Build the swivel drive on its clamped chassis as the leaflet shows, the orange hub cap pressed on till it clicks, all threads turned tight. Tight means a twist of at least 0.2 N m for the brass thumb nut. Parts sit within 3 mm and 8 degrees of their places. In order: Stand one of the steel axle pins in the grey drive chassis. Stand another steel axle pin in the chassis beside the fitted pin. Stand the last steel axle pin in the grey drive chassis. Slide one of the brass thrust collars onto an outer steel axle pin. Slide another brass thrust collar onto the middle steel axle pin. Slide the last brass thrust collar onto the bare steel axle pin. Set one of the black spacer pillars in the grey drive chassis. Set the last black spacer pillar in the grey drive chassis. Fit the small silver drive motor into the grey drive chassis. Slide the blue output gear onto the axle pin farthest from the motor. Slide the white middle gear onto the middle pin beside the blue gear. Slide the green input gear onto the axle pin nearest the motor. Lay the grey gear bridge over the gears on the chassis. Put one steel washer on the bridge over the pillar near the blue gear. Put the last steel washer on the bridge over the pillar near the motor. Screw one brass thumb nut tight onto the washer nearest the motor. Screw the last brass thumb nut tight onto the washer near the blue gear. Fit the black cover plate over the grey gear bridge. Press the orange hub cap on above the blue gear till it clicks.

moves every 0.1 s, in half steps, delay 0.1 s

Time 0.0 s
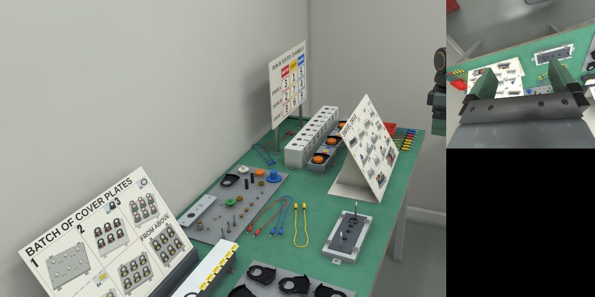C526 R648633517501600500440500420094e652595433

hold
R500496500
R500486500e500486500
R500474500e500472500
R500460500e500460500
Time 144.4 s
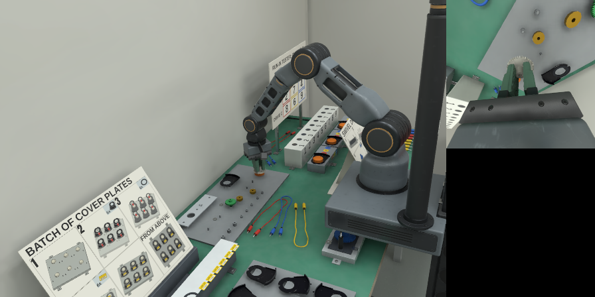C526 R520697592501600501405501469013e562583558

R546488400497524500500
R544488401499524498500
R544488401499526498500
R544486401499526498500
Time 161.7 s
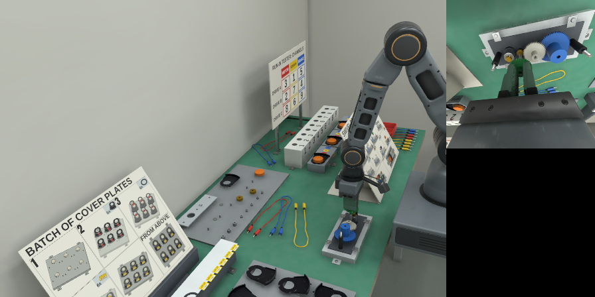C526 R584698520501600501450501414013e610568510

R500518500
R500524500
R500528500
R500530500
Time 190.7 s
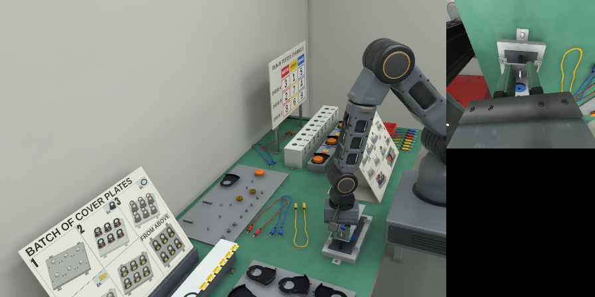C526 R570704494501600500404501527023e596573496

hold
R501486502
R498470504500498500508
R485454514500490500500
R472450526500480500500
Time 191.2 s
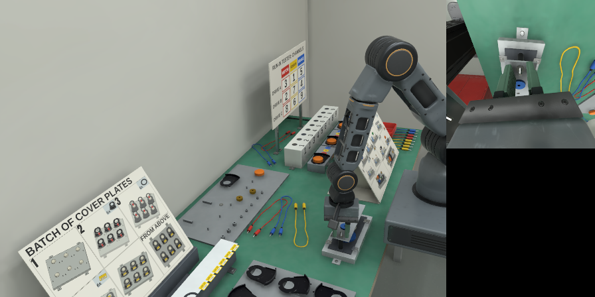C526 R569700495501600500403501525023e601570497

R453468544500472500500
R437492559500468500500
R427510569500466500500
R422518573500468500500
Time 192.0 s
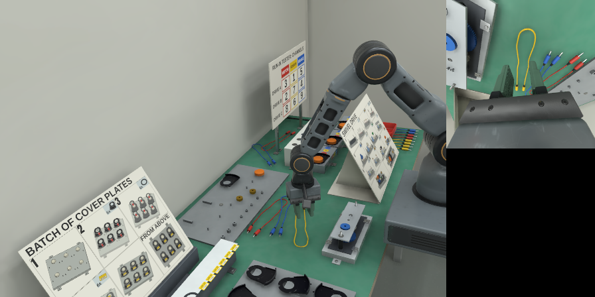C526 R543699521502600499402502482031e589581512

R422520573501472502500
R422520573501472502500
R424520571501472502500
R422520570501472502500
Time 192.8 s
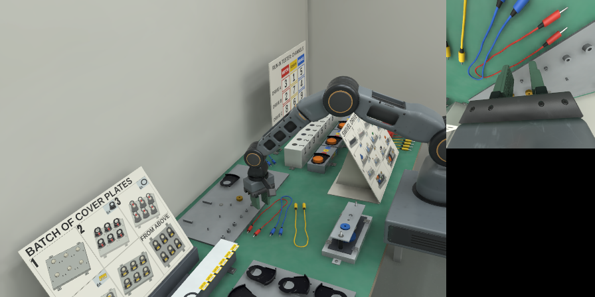C526 R511707551502600500417501444031e574611527

R458524537501476502500
R473532524501482502500
R486532511501488502500
R494526505
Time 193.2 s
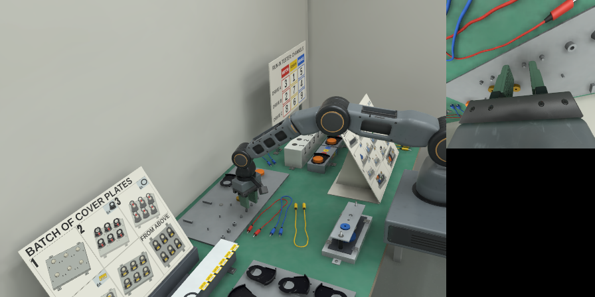C526 R503712559501600501428501431031e572624529

R498514501
hold
hold
hold
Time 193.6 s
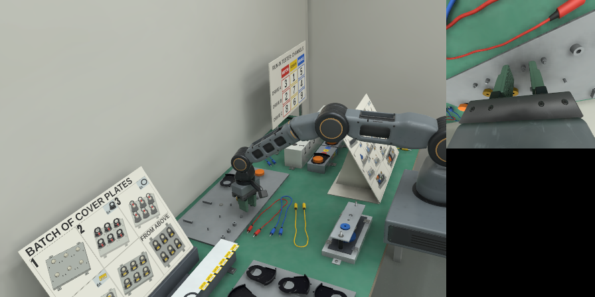C526 R503715559501600501429501430031e572626529

B504500500
B516500500
B533500500
B546500500
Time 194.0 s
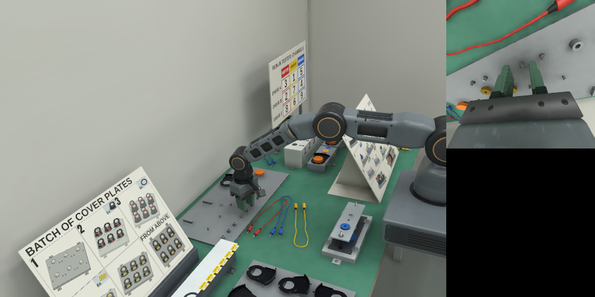C526 R497715562500600501429501430031e566626533

B552500501
B549500501
R500500500 B541500501
B527500500
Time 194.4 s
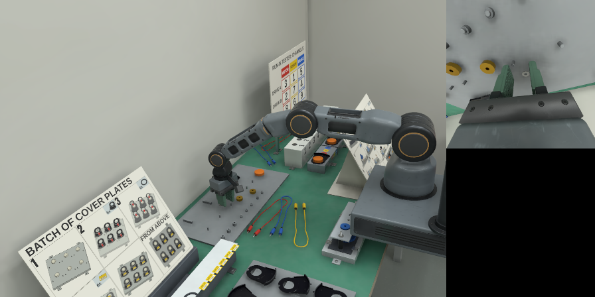C526 R479715573501600501429501430031e548626543

hold
hold
hold
hold
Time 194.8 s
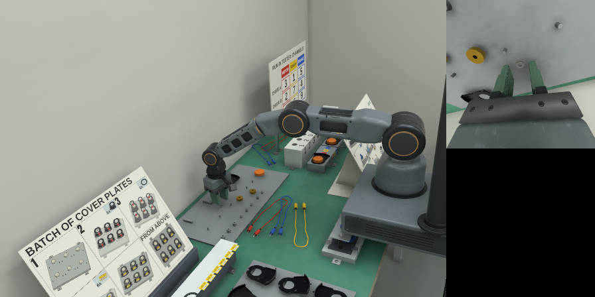C526 R477715574501600501429501430031e546626544

hold
hold
hold
hold
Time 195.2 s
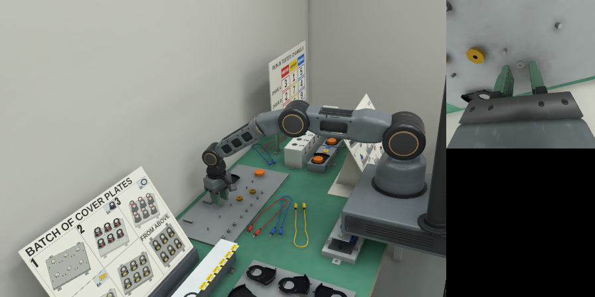C526 R477715574501600501429501430031e546626544

hold
hold
hold
R500510503
R500520503
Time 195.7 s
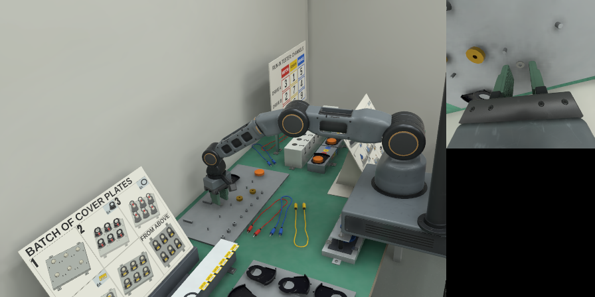C526 R477716574501600501429501430031e546627544

R500522503
R498516501
R500510500
hold
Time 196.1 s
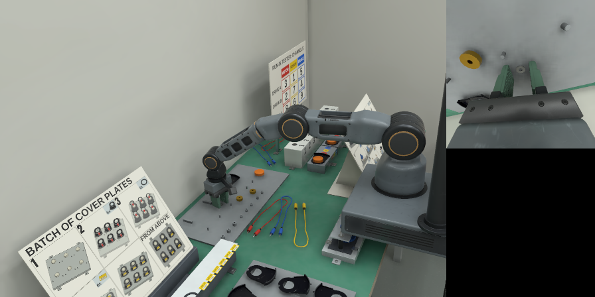C526 R477719575501600501429501430031e546631545

hold
R500500500500500500476
hold
hold
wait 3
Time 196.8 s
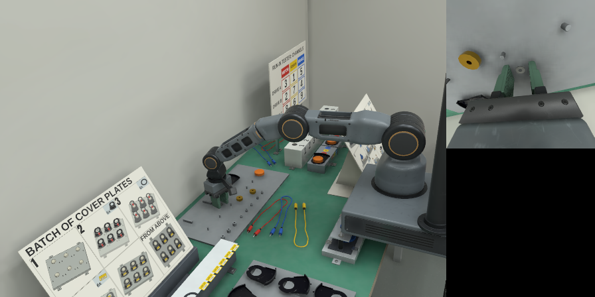C526 R477719575501600501429501430021e546630545

hold
hold
hold
hold
R502486499
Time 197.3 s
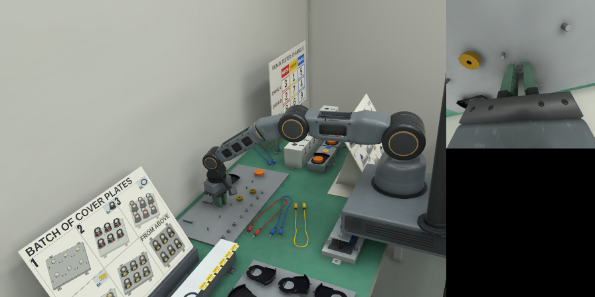C526 R477719575501600501429501430014e546630545

R506472498500498500500
R524458495500494500500
R546458488500488500500
R573462480500484500500
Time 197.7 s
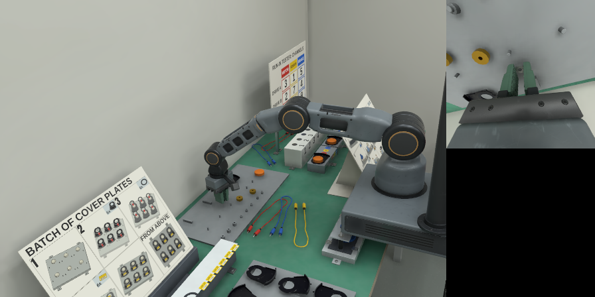C526 R482712573500600501432501427014e548617544

R593472474499482498500
R605476472500482497500
R606478471500482497500
R606478471499484498500
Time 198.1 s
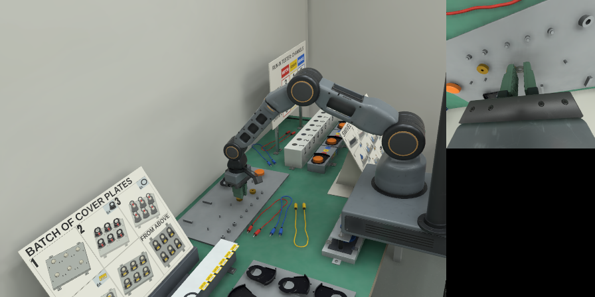C526 R502707567500600501443501418014e556596542

R605476472499486498500
R605476472500486500500
R604478471500484500500
R604478471499484498500
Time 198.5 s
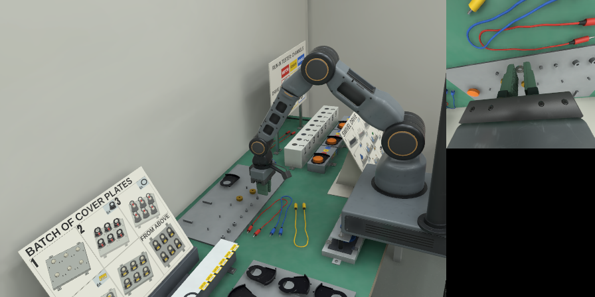C526 R524702560499600501452501412014e567581539

R604478471500486497500
R602478472500484497500
R598478473499484498500
R586480477499484498500
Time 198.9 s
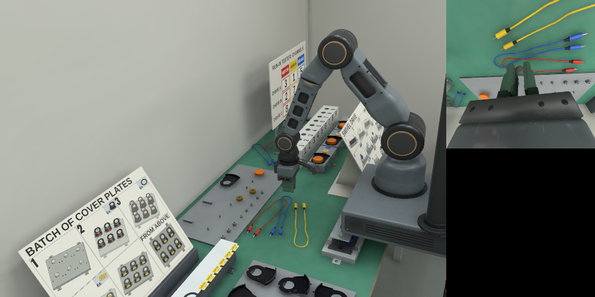C526 R546697554500600501462501407014e579571536

R575484480499486498500
R558494483500486500500
R546504487500488500500
R525514493
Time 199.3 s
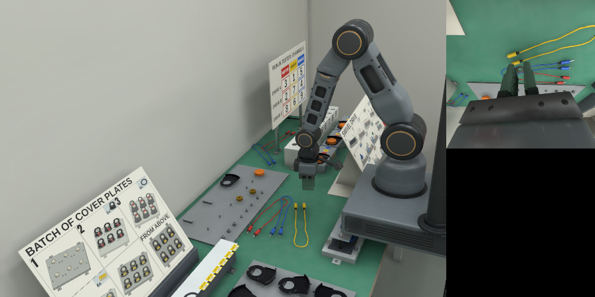C526 R559695550500600501472501404014e586566534

R510518497500496497500
R503514500
R500504500500500500500
R500500500
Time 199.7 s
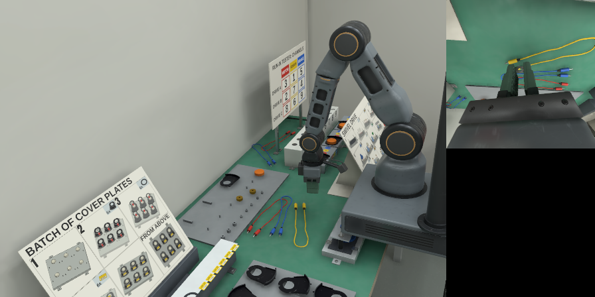C526 R560698550501600501474501404014e584568535

hold
B499500500
B491500500
B477500500
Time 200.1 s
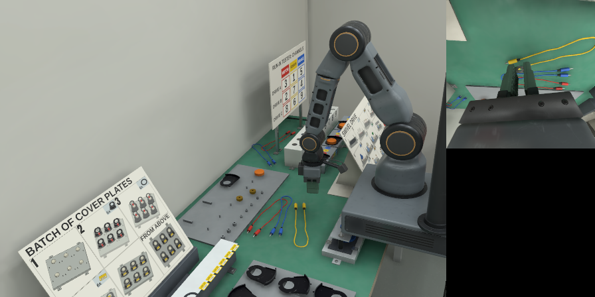C526 R561698549501600501473501404014e585568534

B461500501
B449500501
B445500501
B446500500
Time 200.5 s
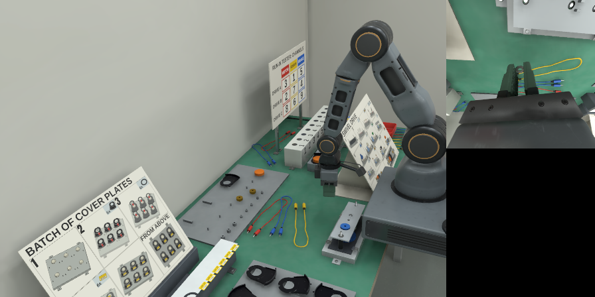C526 R578698539500600501474501404014e602568524

B454500500
B466500500
B482500501
hold
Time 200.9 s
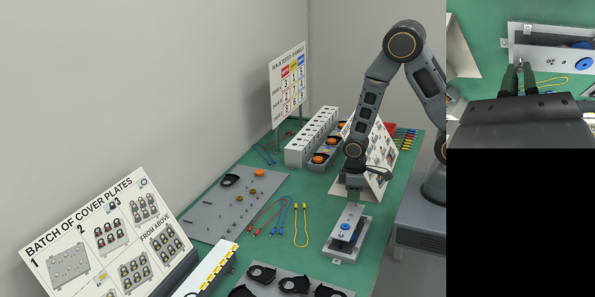C526 R591697531500600501474501404014e614568517

hold
hold
hold
hold
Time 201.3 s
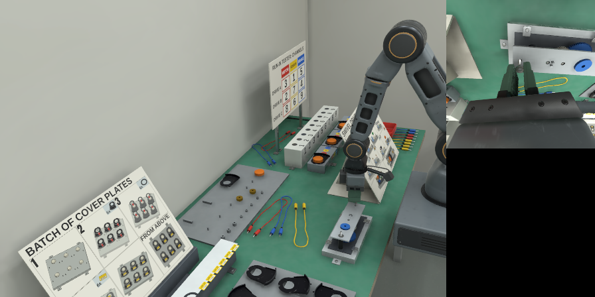C526 R591698531500600501474501403014e614568517

hold
hold
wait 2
R501506502
R501510502
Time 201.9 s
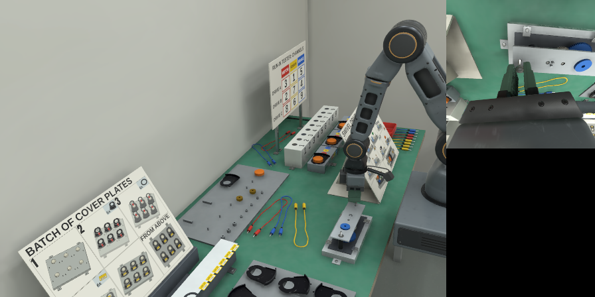C526 R591698531500600501474501403014e614568517

R501512502
R500512500
R500516500
R500518500
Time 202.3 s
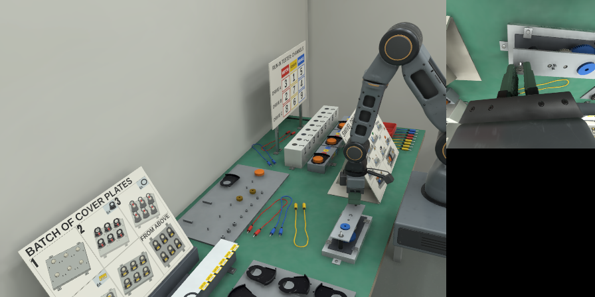C526 R591701531500600501474501403014e611570519

R502518499
R502514499
R500508500
hold
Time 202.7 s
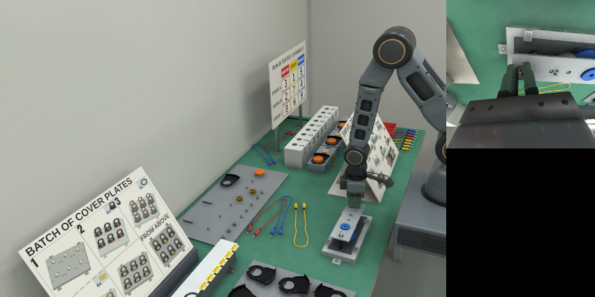C526 R591704531500600501474501403014e609572520

hold
R500502500501500502510
R500502500501500502509
hold
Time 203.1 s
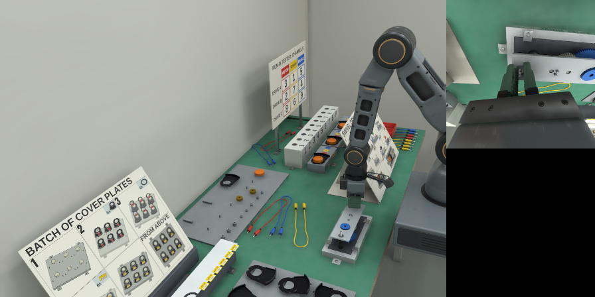C526 R591704531500600501474501403014e609572520

hold
hold
hold
hold
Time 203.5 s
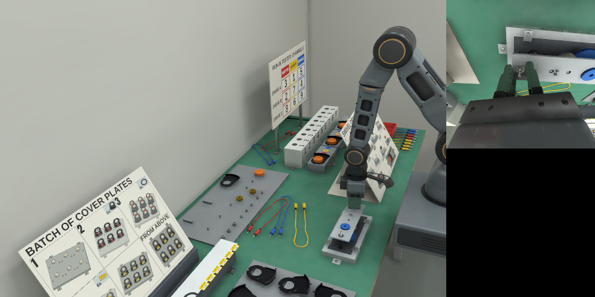C526 R591704531500600501474501403023e609572520

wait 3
R498486501
R495468504500498500517
R482452513500492500500
R467450525500484500500
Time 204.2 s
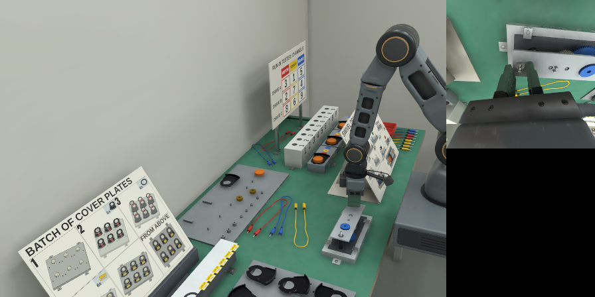C526 R590699532500600501475501403024e614568517

R440468543500478500500
R420494556500474500500
R407514563499474498500
R407518563500476500500
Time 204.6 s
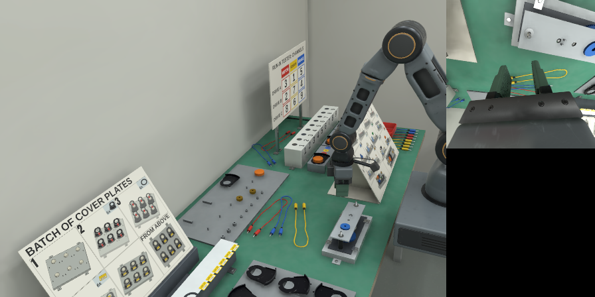C526 R577695542500600501492501400040e610572521

R410518561500478500500
R409520562500478500500
R410520563500480500500
R410520563501480502500
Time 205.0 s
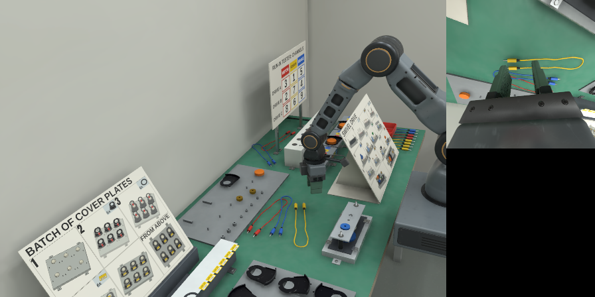C526 R557699555501600500508500400040e599583528

R410518563501478502500
R407520563501478502500
R410518561501478502500
R414518558501478502500
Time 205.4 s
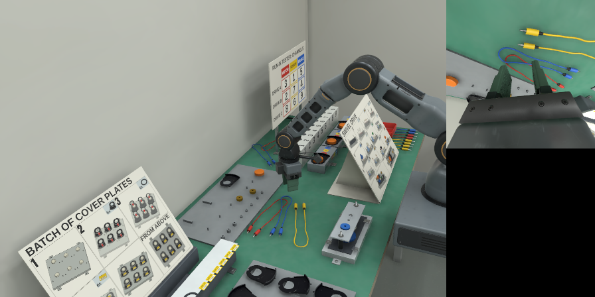C526 R539703569501600500524500403040e590599535

R423520554500476500500
R434526545500478500500
R454534532501482502500
R472540519501488502500
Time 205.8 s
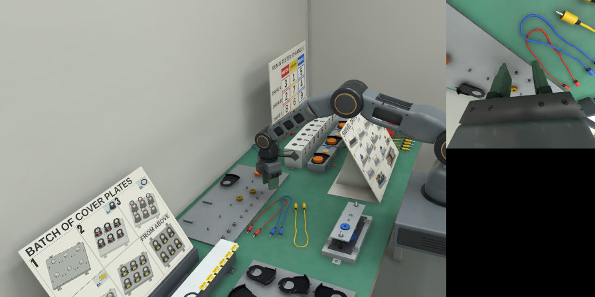C526 R523707580501600500539500408040e584619539

R486536508501494502500
R492528503
R498514501500498500500
hold
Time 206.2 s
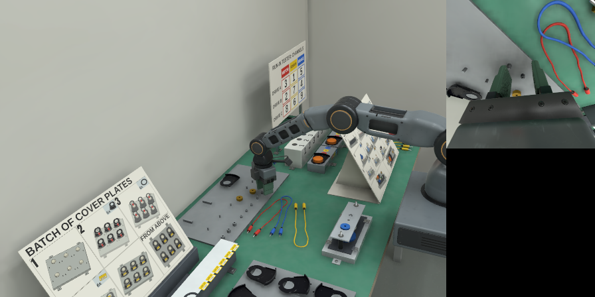C526 R521714582500600501543500410040e583627540

hold
R500500500
B501500500
B510500500
B523500500
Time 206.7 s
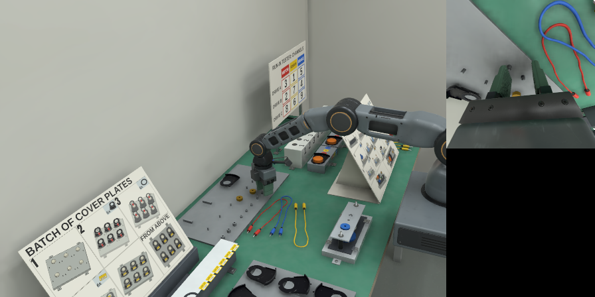C526 R521714582501600500544500410040e582627540

B533500500
B532500500
B521500501
hold
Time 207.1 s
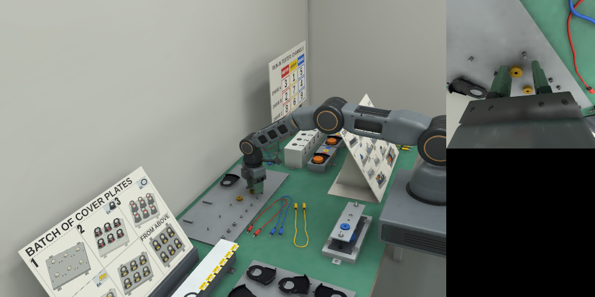C526 R509715589501600500544500410040e572627546

hold
hold
hold
hold
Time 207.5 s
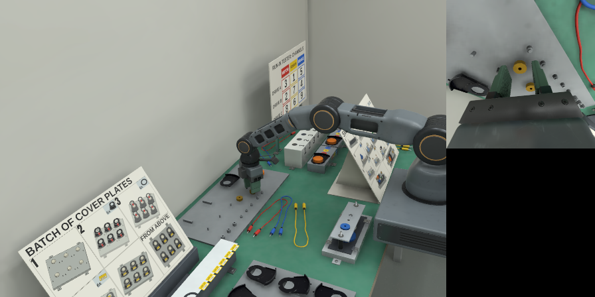C526 R509714588501600500544500410040e572627546

hold
hold
hold
hold
R501510502
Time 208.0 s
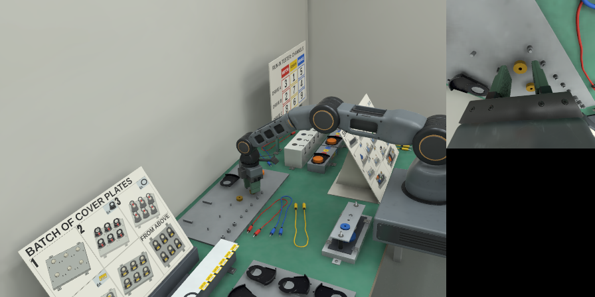C526 R509714588501600500544500410040e572627546

R501520502
R501522502
R501518502
hold
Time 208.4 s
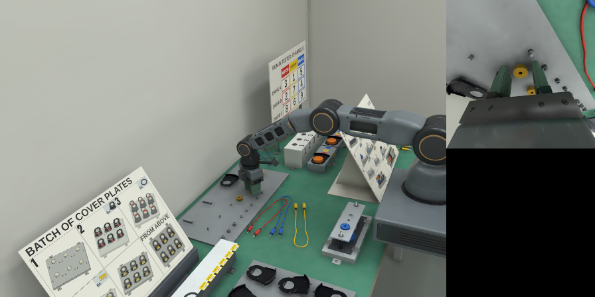C526 R509718589501600500544500410040e572630547

hold
hold
R500500500500500500473
hold
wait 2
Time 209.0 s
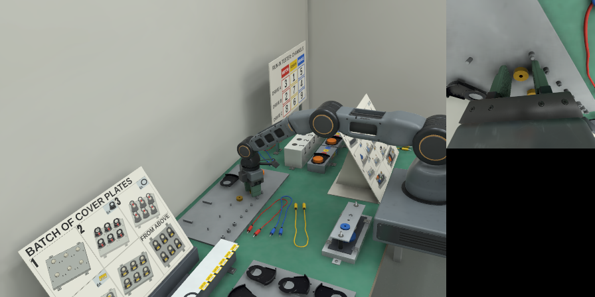C526 R509719589501600500544500410040e572630547

hold
hold
hold
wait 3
R500486500
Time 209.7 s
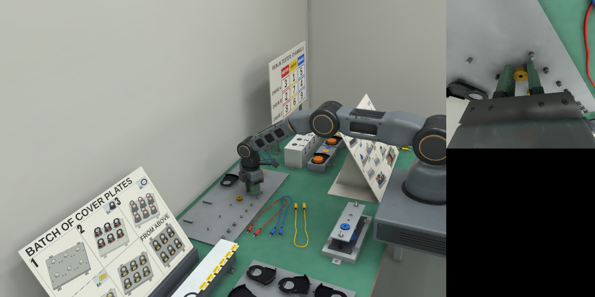C526 R509719589501600500544500410025e572630547

R502470499500498500500
R512454493500488500500
R525450483500478500500
R539460473500470500500
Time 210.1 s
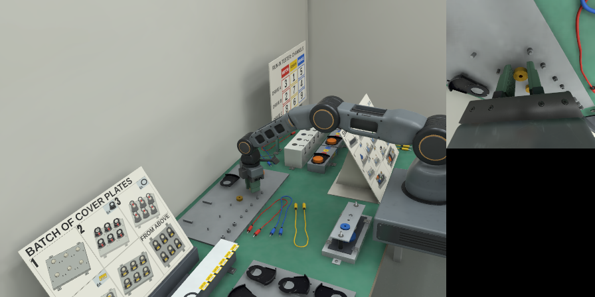C526 R511712588500600501549500413025e573619546

R552474463500464500500
R563482457499462498500
R569480452499462498500
R574478449499462498500
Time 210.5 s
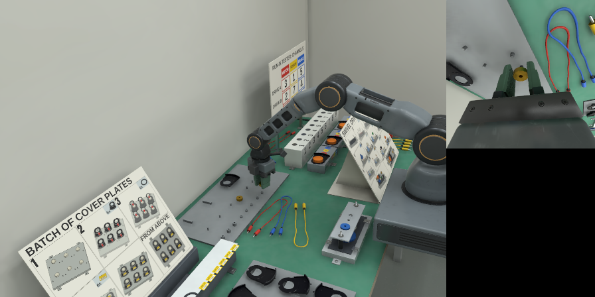C526 R522706580500600500570500428025e578601542

R581478444500462500500
R584478442500462500500
R587476439500462497500
R587476442500462497500
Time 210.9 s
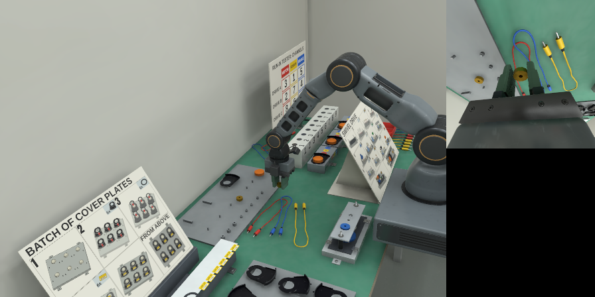C526 R539702568500600501587501451025e586585536

R588476441499462498500
R587478442499462498500
R584478442499462498500
R579478445499462498500
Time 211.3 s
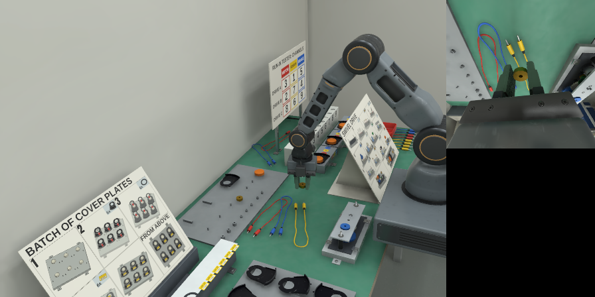C526 R557697555500600501597500477025e596573529

R574480449500462500500
R568482454500462500500
R560484460499464498500
R550492467499466498500
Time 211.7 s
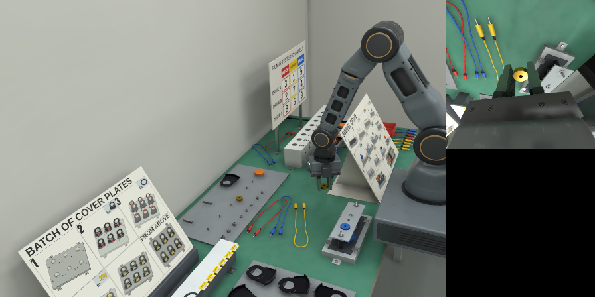C526 R572692544500600501600500505025e606566523

R539502473500468500500
R522514483500478500500
R508518494499484498500
R500514500499452498500
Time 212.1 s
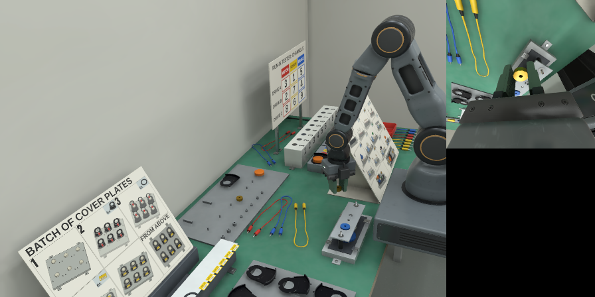C526 R579694539500600500597500525025e606566522

R500504500500420500500
R502500499501436502500
hold
hold
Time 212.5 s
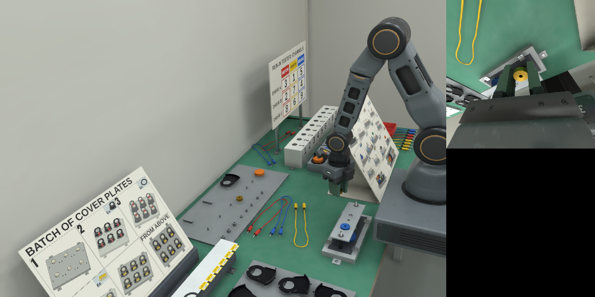C526 R579695539500600500579500561025e606566522

hold
B499500500
B490500500
B477500500
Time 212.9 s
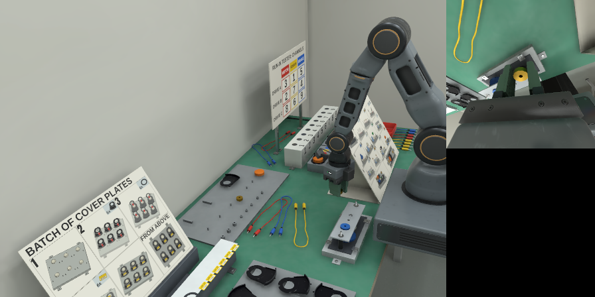C526 R580695538500600500579500561025e607566522

B466500500
B464500500
B474500500
hold
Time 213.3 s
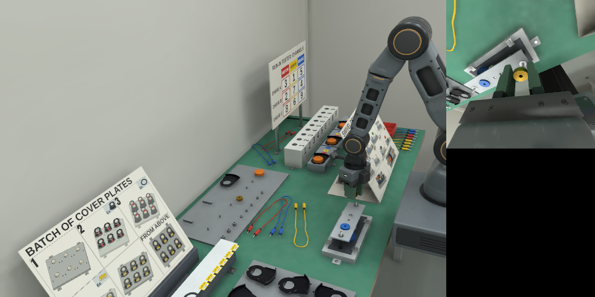C526 R592694531499600501579500561025e619566515

hold
hold
hold
hold
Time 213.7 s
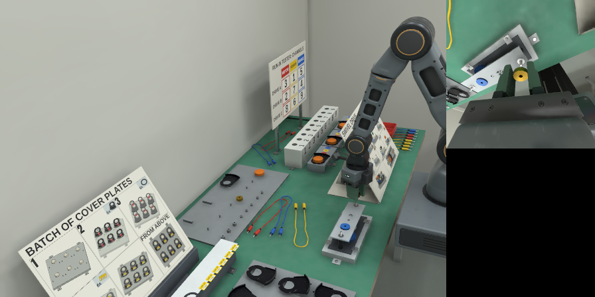C526 R592695531500600500579500561025e619566515

R498500501
hold
hold
hold
